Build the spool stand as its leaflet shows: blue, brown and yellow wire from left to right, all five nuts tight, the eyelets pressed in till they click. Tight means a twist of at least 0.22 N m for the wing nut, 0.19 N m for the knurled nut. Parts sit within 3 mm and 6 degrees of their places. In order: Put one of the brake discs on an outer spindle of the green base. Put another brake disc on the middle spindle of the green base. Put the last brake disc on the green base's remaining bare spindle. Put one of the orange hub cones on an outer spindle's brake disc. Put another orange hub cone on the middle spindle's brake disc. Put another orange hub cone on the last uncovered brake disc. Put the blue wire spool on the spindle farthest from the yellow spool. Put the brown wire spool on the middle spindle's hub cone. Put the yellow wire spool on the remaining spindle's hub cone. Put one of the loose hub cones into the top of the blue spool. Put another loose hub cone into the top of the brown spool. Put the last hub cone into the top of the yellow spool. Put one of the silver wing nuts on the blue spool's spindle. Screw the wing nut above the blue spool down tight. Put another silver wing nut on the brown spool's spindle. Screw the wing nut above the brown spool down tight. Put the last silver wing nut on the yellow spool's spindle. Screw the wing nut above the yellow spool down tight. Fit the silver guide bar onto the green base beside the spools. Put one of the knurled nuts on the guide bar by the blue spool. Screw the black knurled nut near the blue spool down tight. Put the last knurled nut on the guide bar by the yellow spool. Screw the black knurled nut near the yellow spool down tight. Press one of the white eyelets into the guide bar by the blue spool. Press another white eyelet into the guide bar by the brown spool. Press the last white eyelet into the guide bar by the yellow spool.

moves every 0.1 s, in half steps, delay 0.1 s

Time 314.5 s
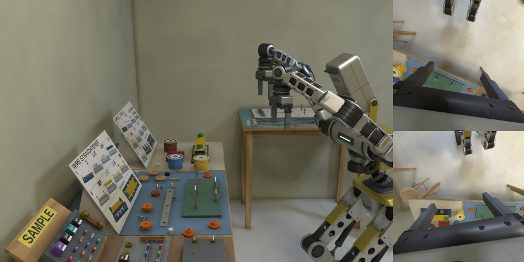C516 R581592713500600500523500403110e633569751 L582606631500600500522500403110e633584592

hold
R500496500 L500496500
R500484500e500484500 L500484500e500484500
R500470500e500468500 L500468500e499468498
R500456500e500458500 L500456500e500458500
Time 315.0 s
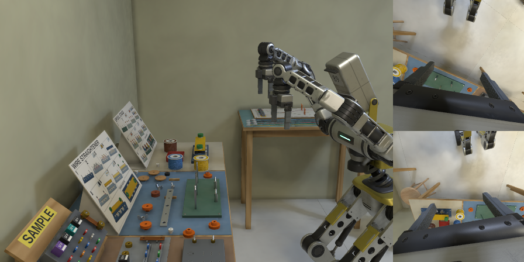C516 R581589713500600500523500403110e633568751 L582603631500600500522500403110e633582592

R500448500e501456494 L500448500e501454507
R500452500e499456496 L500452500e501456504
R500456500e499458498 L500456500e500458500
R500458500e500458500 L500458500e500458500
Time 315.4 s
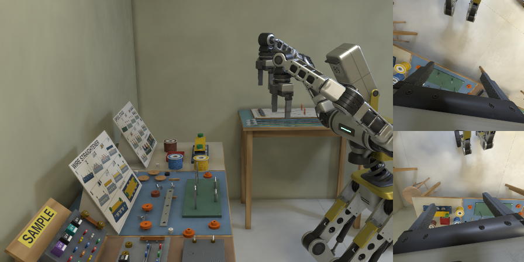C516 R581579713500600500523500403110e633559750 L583593631500600500523500403110e633573593

R500460500e500458500 L500460500e500458500
R500462500e501460502 L500462500e500460497
R500460500e500460500 L500460500e500458500
R500460500e500460500 L500460500e500460500
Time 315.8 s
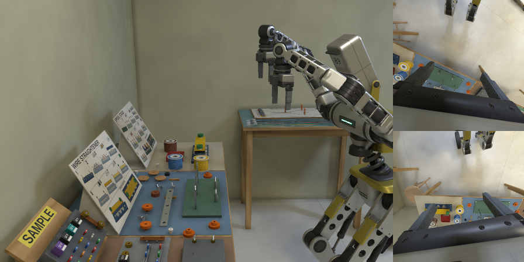C516 R581571713500600500523500403110e633550750 L583585631500600500522500403110e633564593

R500468500e501462504 L500468500e499462496
R500482500e501472507 L500482500e498474491
hold
hold
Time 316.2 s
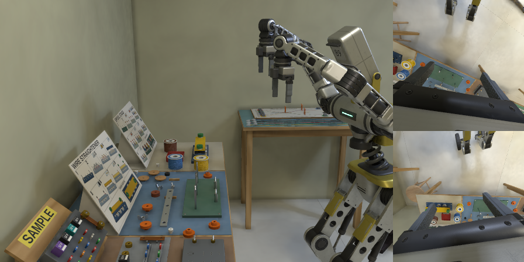C516 R581564713500600500523500403110e633542751 L583578631500600500522500403110e633556592

L500500500
hold
hold
B503500500
B510500499
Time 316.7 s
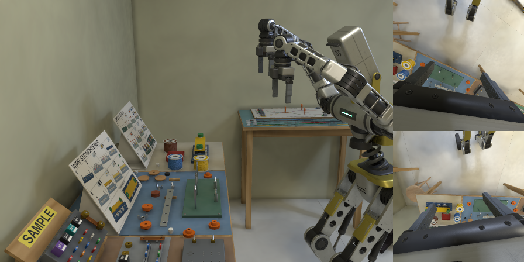C516 R581564713500600500523500403110e633542751 L583578631500600500522500403110e633556592

B519500497
B530500495
B539500494
B547500494
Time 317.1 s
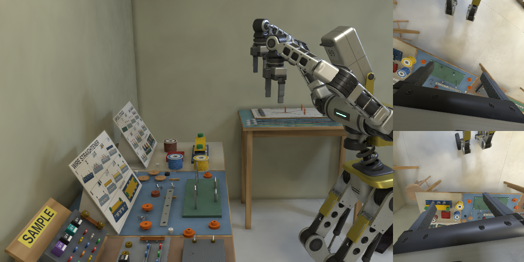C516 R572564712500600500522500402110e626542750 L573578630500600500521500402110e625556590

B553499493
B559499492
B564499491
B567500490
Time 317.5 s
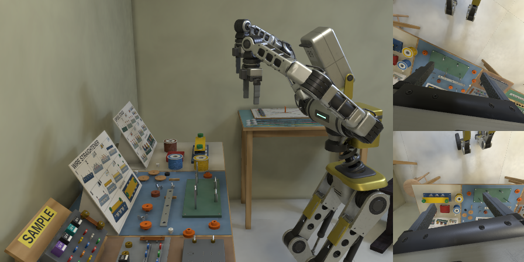C516 R550564710500600500519500402110e606542746 L549578628500600500519500402110e601556587

B568500490
B568500490
B567499490
B565499491
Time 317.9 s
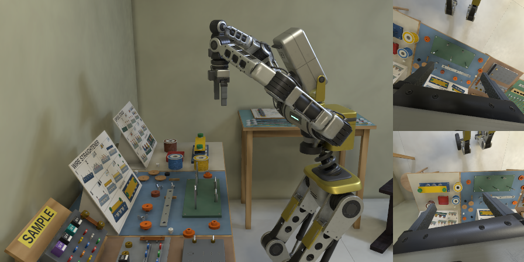C516 R522564707500600500516500401110e580542742 L518578626500600500516500401110e570556583

B560499492
B554500492
B547500493
B540500494
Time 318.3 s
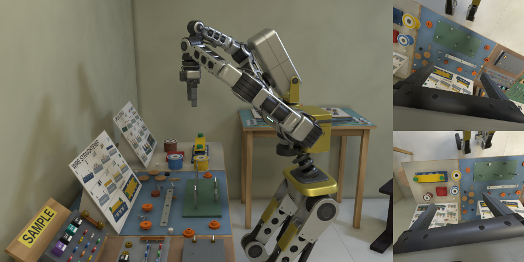C516 R498564706500600500514500401110e556542740 L492578625500600500514500401110e542556581

B531500496
B522500497
B512500498
hold
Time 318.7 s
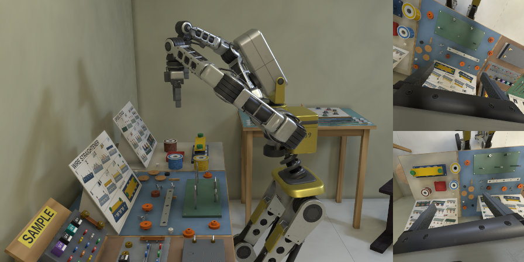C516 R486565706500600500513500401110e543542738 L480578624500600500513500401110e527556580

hold
hold
hold
hold
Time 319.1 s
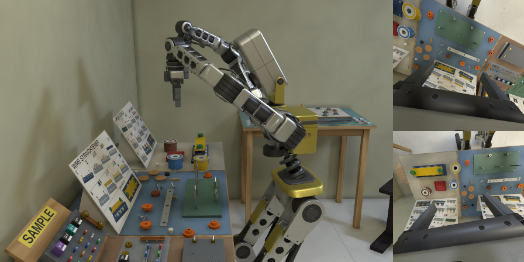C516 R487564706500600500513500401110e542542738 L480578624500600500513500401110e526556580

R513516525500512497500 L496512514500490497500e499498511
R527532551501522494495 L490524529501480494494e496496527
R532540567499528493500 L485536544501472492500e495498538
R534542568499530493500 L481544549504468489496e489508543
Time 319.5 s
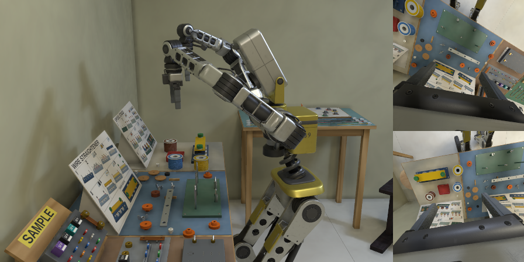C516 R490569713503600500502500400105e545543743 L479582628503600501522500402104e526556582

R536546571499534493500 L479548549504464489500e483520545
R538550577499536490495e543538555 L479550549505464491496
R538554580499536490500e554528543 L481550552505464491500
R538554577498536491497e563516528 L481552549507464489496
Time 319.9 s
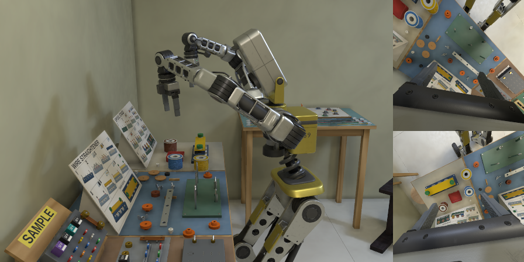C516 R498579729508600498476500403100e553551756 L474592639510599505547500412096e522559592

R537554576498536491500e565510519 L481552549508464491500
R536556577498536491497e558508514 L480552548508464494496
R533558577496536493500e551518517 L480552548508464494500
R531560578496536493497e544516512 L482554547509462492497
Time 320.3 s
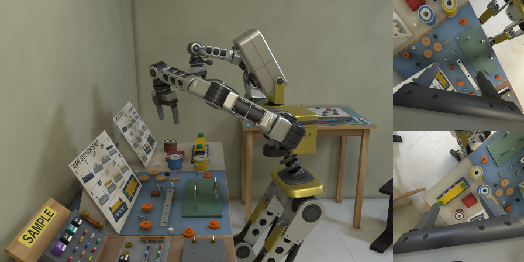C516 R506592745513599492451500413094e566554761 L470604650515598514569500428088e518566599

R529562578496536493500e536518512 L482556547509462492500
R526562575496538493497e528524515 L480556545510464494496
R521568571495538494500e519530520 L480556545509464495500
R515572568495536494497e511530519 L480558545509464495496
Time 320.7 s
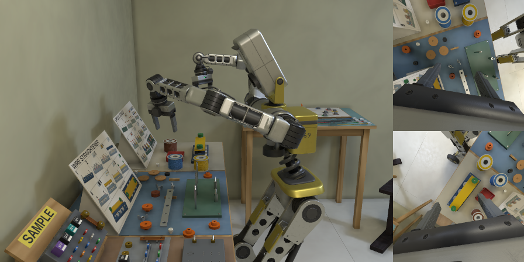C516 R512605762515598484429500430088e574559764 L466616660515596525587500450081e515574603

R503578560495536494500e497530518 L481558542510464497500
R490582550493536495497e484530518 L481560539512464498496
R468582527493536495500 L481560537513464497500
R447578502495536497500 L481562537513464497500
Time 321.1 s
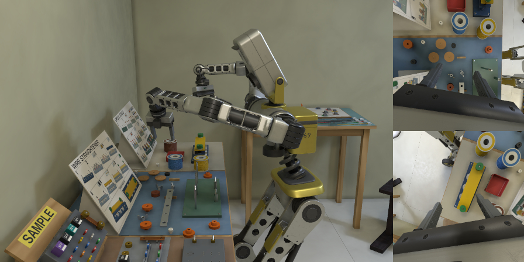C516 R511622774513596475412500452082e575566769 L462629669509593535597500475073e513580604

R430564472495536497500 L481564534513464500500
R422546453493536498495 L483564533511464501500
R420532439492536499500 L485564528511464501500
R420524432492536499497e451528504 L485566526511464501500
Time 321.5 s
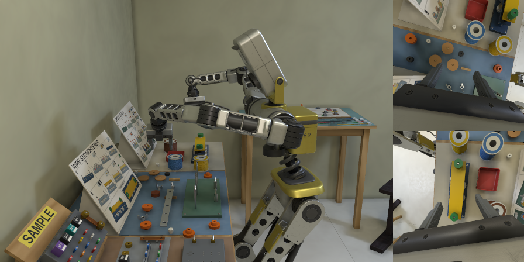C516 R496635767508594467403500477077e564574773 L458642676499589545600500503073e511586602

R421518428492538499500e451516497 L485566523513462503500
R422512425491538502500e451502491 L487566519513462503500
R420508423491536502500e450490484 L487568513511464504500
R420504423491536502500e448480478 L489568509509466505500
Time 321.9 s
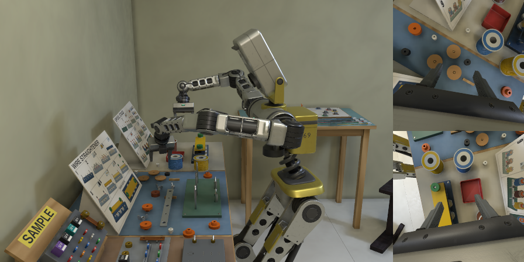C516 R482639754500592461400501501074e553578772 L455655681487586550596500527073e510592601

R422504422490536503500e450478474 L492562506508472504500
R423502421491536505497e450474469 L495546504507480502500
R424500418491536505497 L498526501504490502500
R424498418491538505500
